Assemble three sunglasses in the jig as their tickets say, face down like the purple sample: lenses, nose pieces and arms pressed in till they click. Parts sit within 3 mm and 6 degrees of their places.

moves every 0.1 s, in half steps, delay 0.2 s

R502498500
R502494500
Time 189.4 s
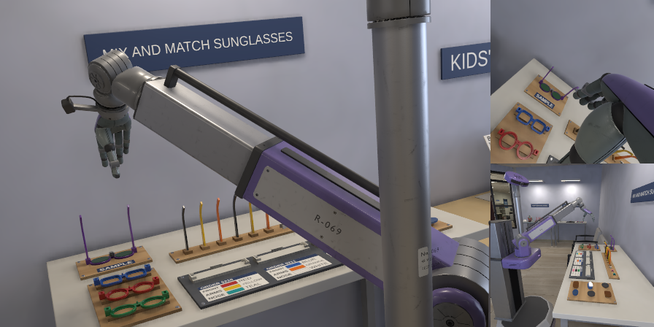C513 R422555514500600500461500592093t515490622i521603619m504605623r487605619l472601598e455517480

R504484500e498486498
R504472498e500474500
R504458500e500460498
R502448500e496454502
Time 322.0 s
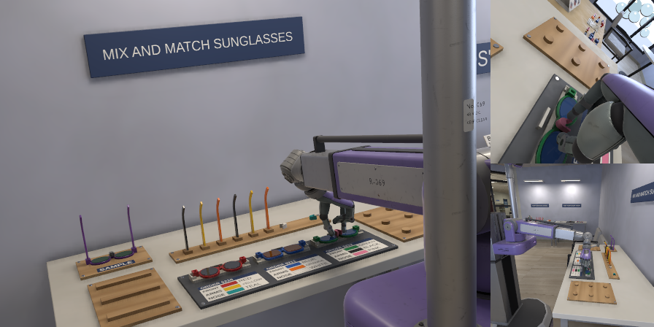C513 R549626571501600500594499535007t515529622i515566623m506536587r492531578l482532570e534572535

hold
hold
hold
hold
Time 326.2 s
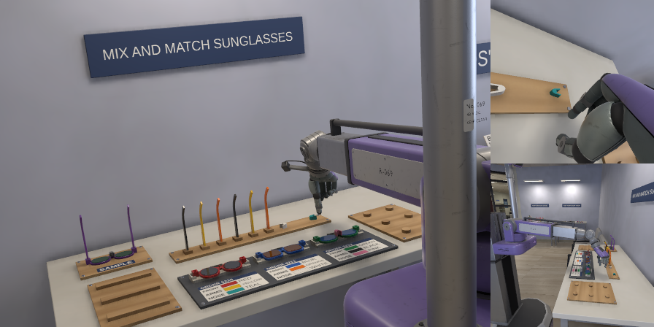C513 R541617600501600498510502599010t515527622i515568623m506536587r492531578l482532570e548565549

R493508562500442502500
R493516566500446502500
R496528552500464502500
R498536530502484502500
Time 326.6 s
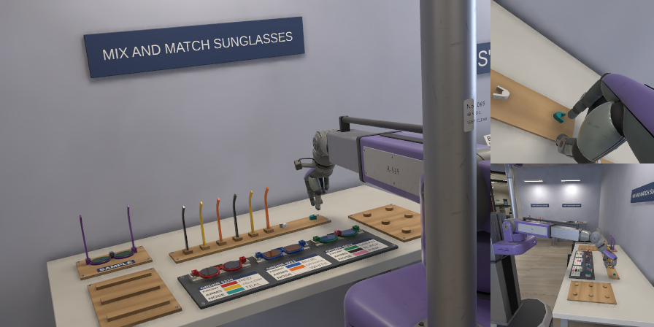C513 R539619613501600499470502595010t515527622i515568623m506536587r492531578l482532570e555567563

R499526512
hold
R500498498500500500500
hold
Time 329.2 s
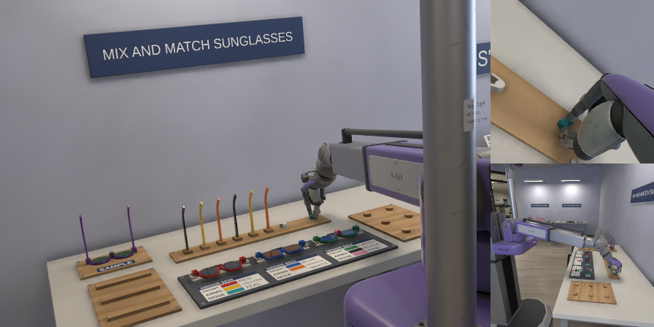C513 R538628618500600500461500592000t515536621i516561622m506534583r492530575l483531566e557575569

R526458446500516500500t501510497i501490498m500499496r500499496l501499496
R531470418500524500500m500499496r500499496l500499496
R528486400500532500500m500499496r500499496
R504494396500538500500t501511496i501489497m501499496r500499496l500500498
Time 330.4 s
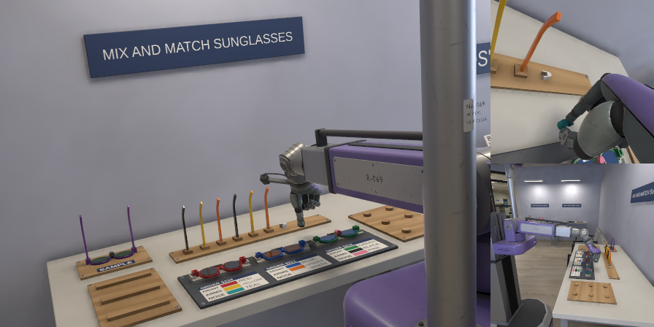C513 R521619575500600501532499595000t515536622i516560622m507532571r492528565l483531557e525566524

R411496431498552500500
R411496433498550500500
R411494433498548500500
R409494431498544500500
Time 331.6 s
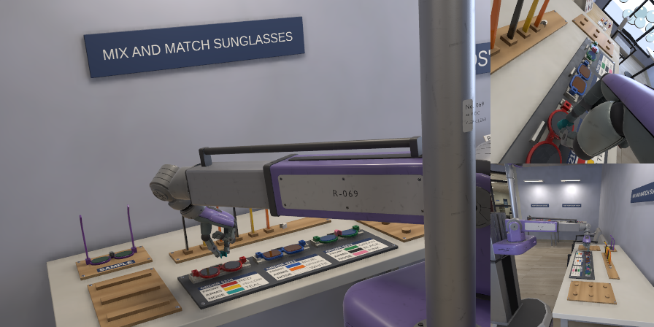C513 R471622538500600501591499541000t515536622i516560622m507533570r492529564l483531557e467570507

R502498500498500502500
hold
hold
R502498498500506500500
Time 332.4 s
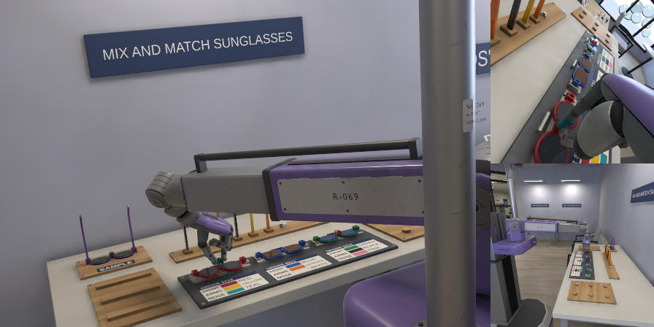C513 R471624537501600501594499535000t515536622i516560622m507533570r492529564l483531557e466571508

R502508498
R502504498
hold
hold
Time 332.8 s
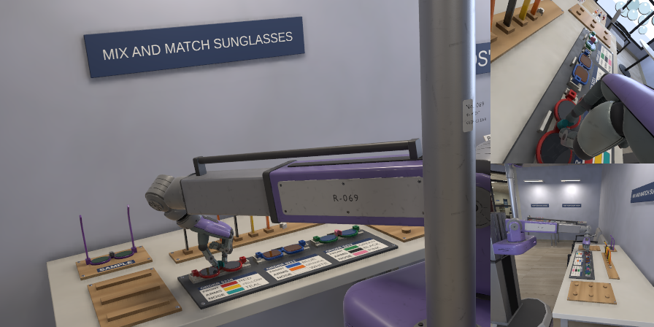C513 R471625537501600501594499535000t515536622i516560622m507533570r492529564l483531557e466572508

hold
R502498500t501506498i501495499
Rt500499500i500499500r500501500
Ri500501500r500501500
Rr500499500
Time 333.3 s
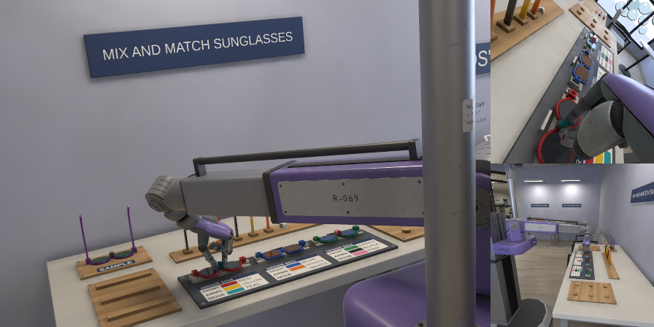C513 R471625537501600501594499535000t515535622i516561622m507533570r492529565l483531557e466572508

Rt500499500i500501500r500499500
Ri500501500
Rt500496500i499504501r500500499
hold
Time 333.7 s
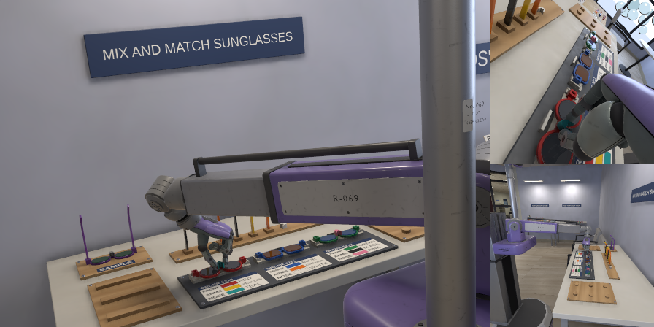C513 R471625537501600501594499535000t514533622i516562622m507533570r493528565l483531557e466572508

R502490500i500502500m500500503r499500503l500500502
R502478500t501498500m499501510r499501506l499501505
R492476495i500501500m499501506l499501507
R475486492498500502500m499502509l500500506
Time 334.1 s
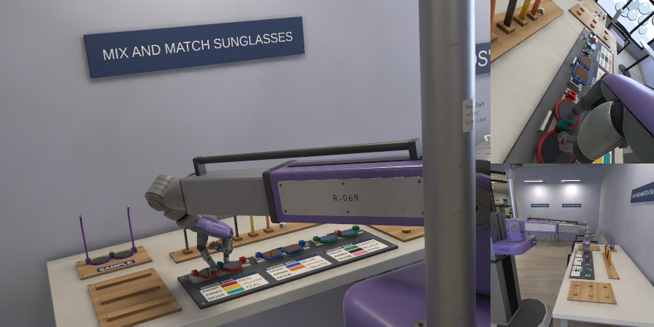C513 R471624537501600501594499535004t515530622i516565622m507533574r492529568l483531559e466571508

R471496492m500502508r500501503l500501505
Rm500502507r500501503
R498498498r500501503
Rm500501502r500501503l500501502
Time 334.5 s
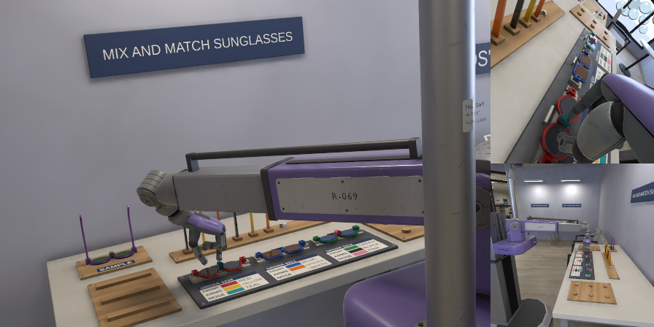C513 R466622536500600500594500535007t515529622i515566623m506535585r492530573l482532566e462569508

Rr499501503
R502502498l500500504
R502506498498500500500r500500502
R502510498
R502512498
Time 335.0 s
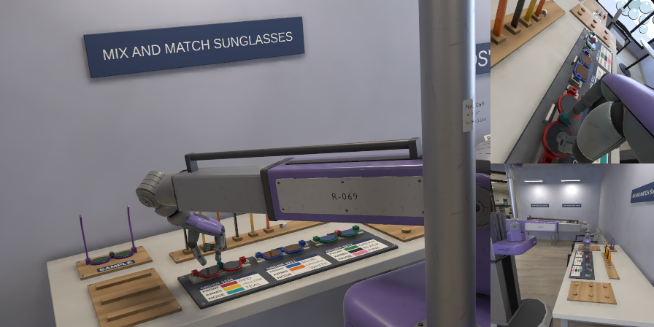C513 R466623536500600499594500535007t515529622i515566623m506536586r491531578l482533570e462570508

R502514498
R502520498500500500500
R502522500
hold
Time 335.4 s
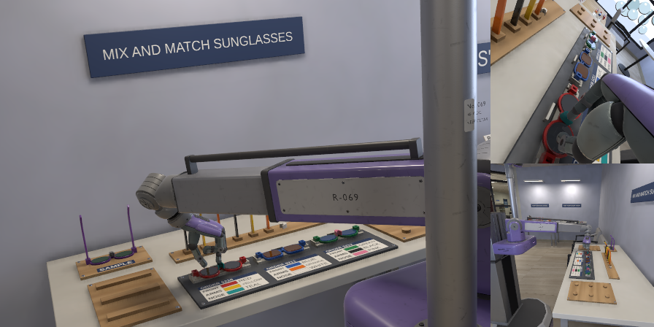C513 R466624536501600500594499535006t515529622i516565622m506536586r492531579l482532570e461571508

R500520498
Ri499503500
Ri499504500
R504502502496498504500t500497500i499507501
R513472511496492504500i499508501
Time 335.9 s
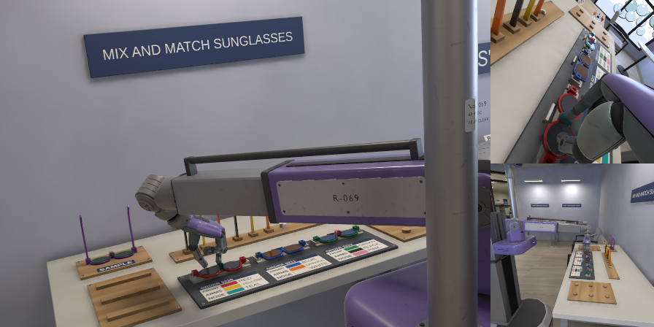C513 R466624536502600501594498535006t515529622i516564622m506536586r492531579l482532570e461572508

R536452529498482504500
R566456551498466502500i500501500
R585478567500452502500i500498500
R589494571500444500500i500497500
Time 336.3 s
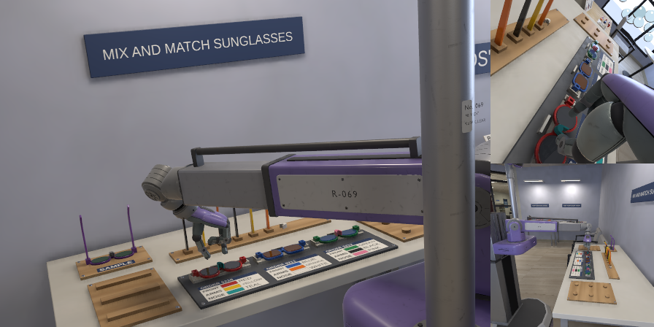C513 R473617542501600499588500547012t515526622i515571623m506536587r492531579l482532570e470565510

R589498571500438500500
R587502569502436500500
R585502567502434502500
R581502565502434502500
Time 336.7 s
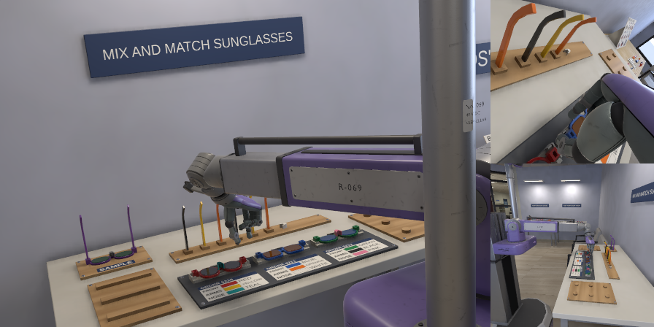C513 R491617556501600498561501580011t515526622i515569623m506536587r492531579l482532570e494564514

R579500565502434500500
R579500565502434500500
R581502569502432502500
R580502573500432502500
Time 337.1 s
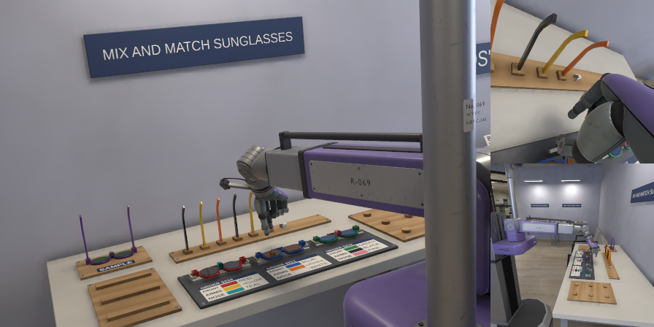C513 R507617570501600498517501598011t515526622i515569623m506536587r492531579l482532570e519565521

R566500584502436500500
R540500598502440502500
R510502603502446502500
R484504599500454500500
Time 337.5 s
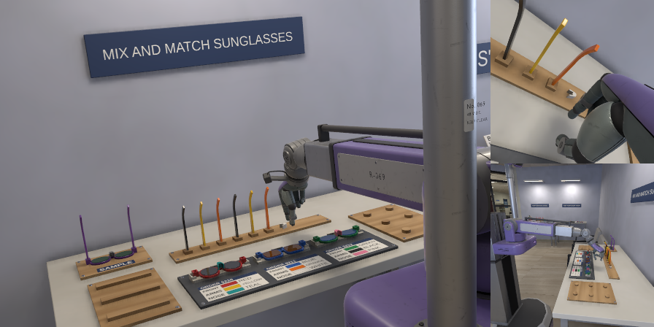C513 R520618587501600499471502596011t515526622i515569623m506536587r492531579l482532570e539565538

R472516578500468500500
R478532550502484502500
R488534525502494502500
R495518508
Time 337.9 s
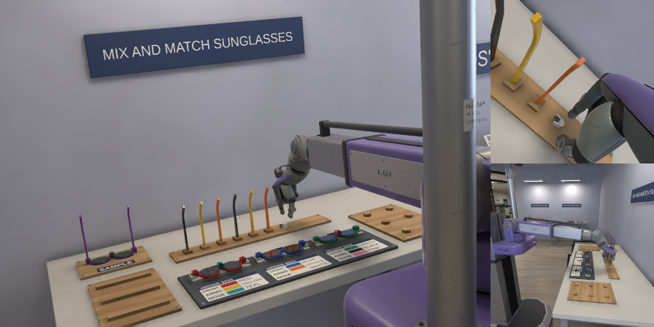C513 R516623604501600499449501586011t515526622i515569623m506536587r492531579l482532570e540569558

hold
hold
hold
hold
R502508500502502500500
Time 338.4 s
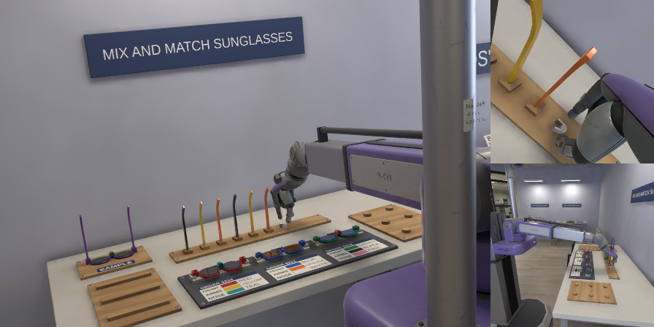C513 R515624605501600499448501586011t515526622i515569623m506536587r492531579l482532570e540571559

R500520504504504502500
R500522502
R500518500
hold
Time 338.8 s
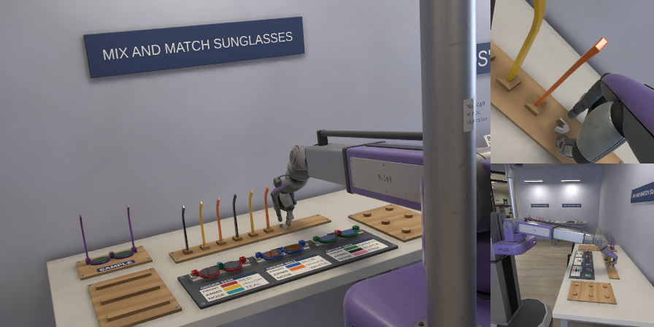C513 R515628605500600501450499587011t515526622i515569623m506536587r492531579l482532570e539574559

hold
R502498498
hold
Rt500501500i501497500
Rt500504500i501494499
Rt500504500i501494499
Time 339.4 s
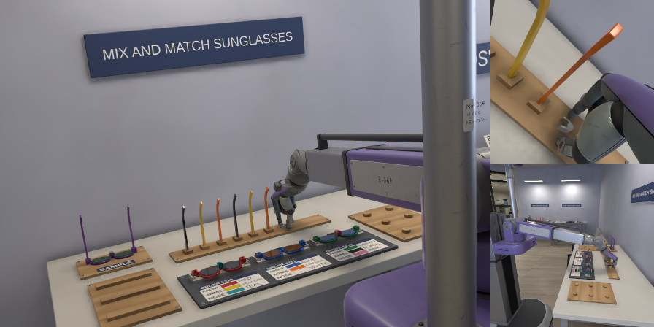C513 R515629605500600501450499587010t515527622i515567623m506536587r492531579l482532570e539576559

Rt500504500i500497500
Rt500504500i500501500
Rt500504500
Rt499504500i500498500
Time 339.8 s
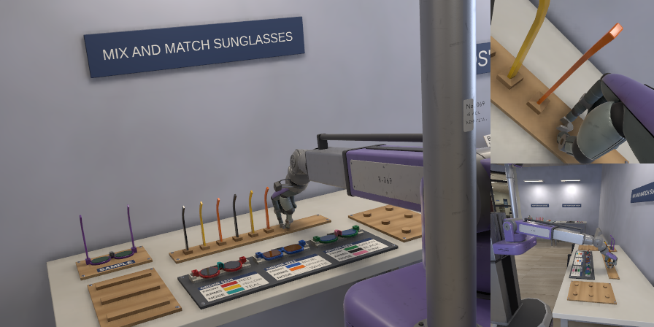C513 R515629605500600501450499587003t515532622i516563622m506536587r492531579l482532570e539576559

Rt499504500i500496499
Rt500504500i501495499
Rt500502500i500500501
Rt501503499i500498500r500500499
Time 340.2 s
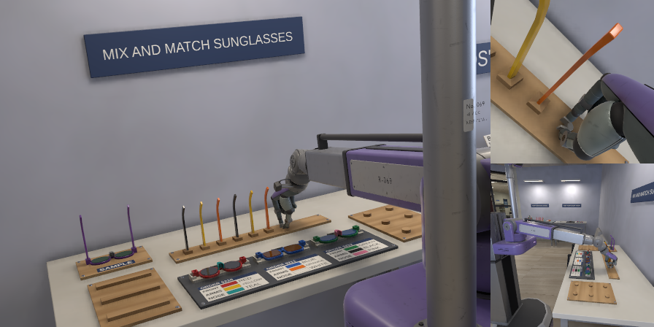C513 R515629605500600501450499587000t515535622i516561622m506536587r492531579l482532570e539576559

Rt501507497i501493499m500499496r500499496l501499497
R502494498t501509496i501490497m500498496l502499496
R502478496t501511496i502489497m500498496r500499496
R505460490500496500500i502489497m500498496r500499496l502499496
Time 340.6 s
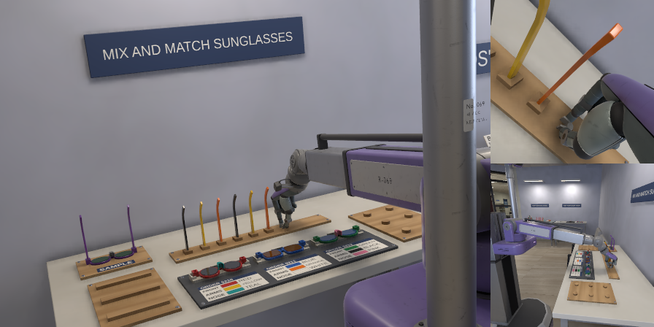C513 R515629605500600501450499587000t515537621i516560622m506535583r492530575l483531567e539575559

R515456469500480500500m500498496r500499496l501499496
R526462448500462500500m500499496r500499496l501499496
R531476434500448500500t501511496i501488497m500499496r500499496l501499496
R528490432498442500500m500499496r500499496
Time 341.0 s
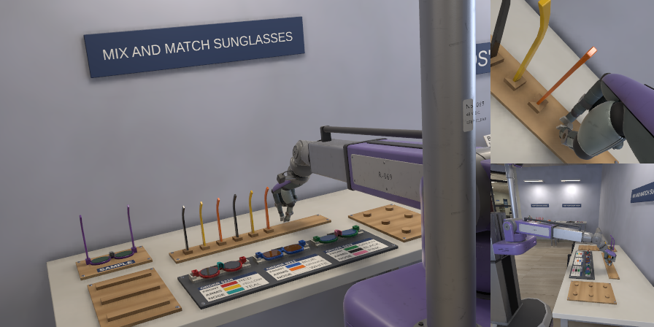C513 R518621600500600501439499579000t515537621i516560622m506533579r492529572l484530563e544569555

R519496435498440500500i502488497m500499496r500499496l500500498
R513496437498440500500t502512496i502489497m500499496r500499496l500501498
R505496438498438500500
R495494439498438500500i501490497m500500497r500500497l500501499
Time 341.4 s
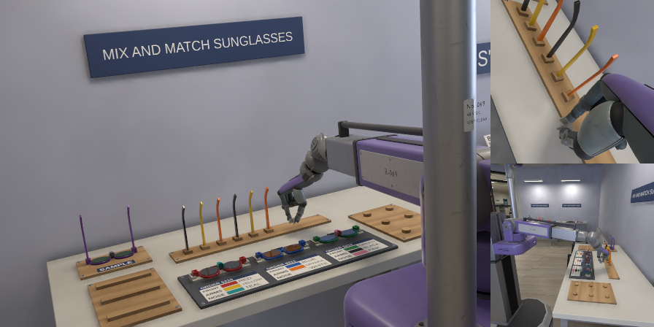C513 R522620585501600501409500542000t515536622i517559622m507532573r492528567l483530558e553567551

R487494441498438502500
R481492440498438502500
R477492440498438500500t502513495m500501498r500501497
R473492438498438500500
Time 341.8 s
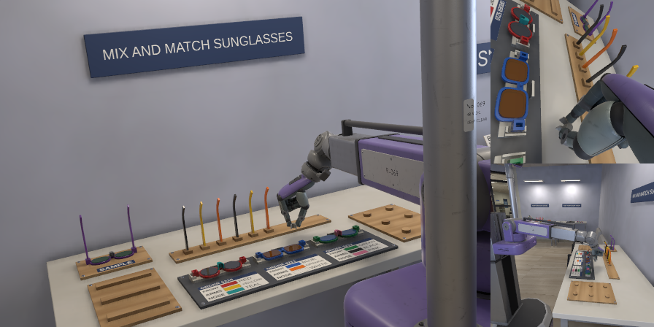C513 R519619574500600501400500505000t515536622i516559622m507532571r492528566l483531557e553567551

R469496431498442500500
R469502431498450500500
R476518444498466500500
R487530465
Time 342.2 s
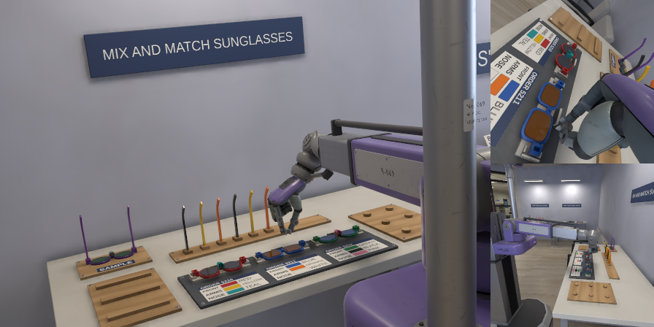C513 R512619559500600501407500462000t515536622i516559622m507533570r492529564l483531557e545566549

R493524483498496500500
hold
hold
hold
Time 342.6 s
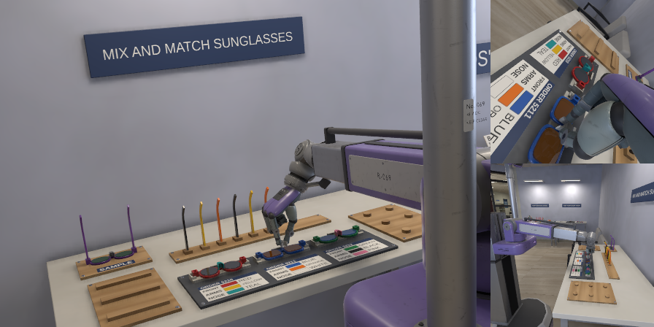C513 R511623556500600500409500459000t515536622i516559622m507533570r492529564l483531557e542570547

R500500500500508504500
R498504500502516506500
R498506498502514504500
R500506498500506502500
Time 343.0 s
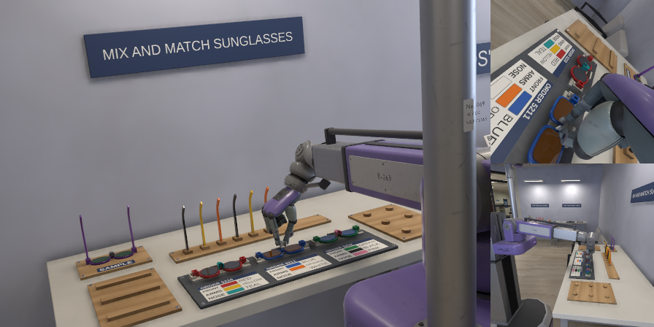C513 R510623556498600500407498464000t515536622i516559622m507533570r492529564l483531557e543571546

R502506498
R502508498
hold
hold
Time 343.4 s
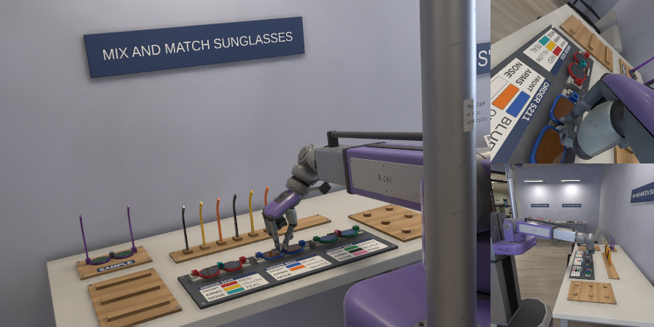C513 R510625556497600500406497466000t515536622i516559622m507533570r492529564l483531557e544572545

hold
Rt501507498i501495499r500500499
Rt500499500i500499500r500500501l500500501
Ri500501500r499500500l499500500
Rr500500499l500500499
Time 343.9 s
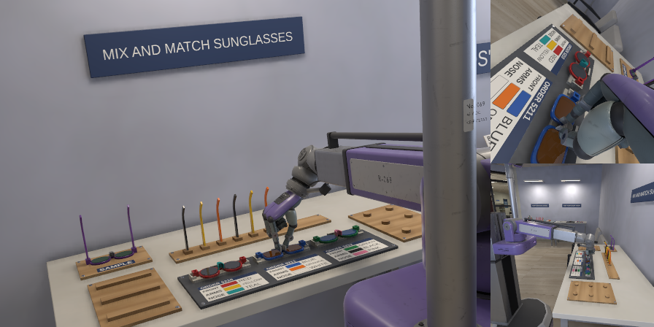C513 R510625556497600500406498466000t515535622i516559622m507533570r493529565l483531557e544573545

Rt500500499i500501500r500500499l501500500
Rt500499500i500501500l501500500
Rt500495500i499505501m500500501r500500501l500500501
Rt500494500i499506501m500502505r499501507l500499505
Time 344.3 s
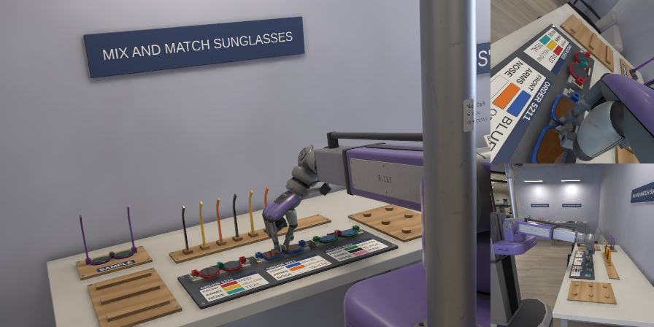C513 R510625556497600500406498466000t515534622i516561622m507533570r492529564l483531557e544573545

Rt500496500m500501510r499501506l500501509
Ri500502500m500502512l500500506
R502492500r500501503l500500506
R502480500m500502504r500501503l500500505
